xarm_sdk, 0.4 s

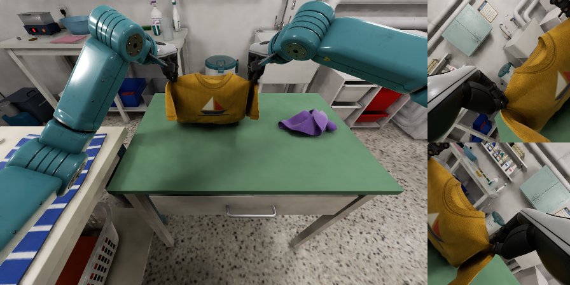R 685 -123 1059, 34 0 -94, 91 26 33, 0, tips 15 40 124, 22 50 126, 4 47 125. L 685 128 1057, 34 0 -94, -91 25 -33, 0, tips 13 -43 124, 22 -46 124, 3 -51 125. Base. Head 0 46. Camera 183 0 1282, 70 0 -71, 0 -100 0
right.set_servo_cartesian([684.5, -122.7, 1059.1, 160.7, 5.1, 104.3])
right.set_gripper_position(0)
right.move_thumb(14.6, 39.5, 124.4)
right.move_index(21.5, 50.3, 125.7)
right.move_middle(3.8, 47.1, 124.7)
left.set_servo_cartesian([684.7, 128.2, 1057.4, -160.4, 4.8, -103.9])
left.set_gripper_position(0)
left.move_thumb(13.2, -43.2, 124.0)
left.move_index(21.8, -46.4, 124.3)
left.move_middle(3.5, -51.4, 125.4)
base.move(0.0, 0.0, 0.0)
head.move(0.0, 45.6)

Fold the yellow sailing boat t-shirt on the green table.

right.set_servo_cartesian([682.3, -122.7, 1055.0, 161.7, 4.9, 104.4])
right.set_gripper_position(1)
right.move_thumb(19.0, 69.1, 110.1)
right.move_index(18.8, 30.2, 115.9)
right.move_middle(4.8, 40.0, 120.4)
left.set_servo_cartesian([682.5, 128.1, 1053.3, -161.4, 4.5, -103.9])
left.set_gripper_position(4)
left.move_thumb(18.8, -70.5, 109.9)
left.move_index(18.4, -30.1, 115.6)
left.move_middle(4.8, -41.0, 119.8)
base.move(0.3, 0.0, 0.0)
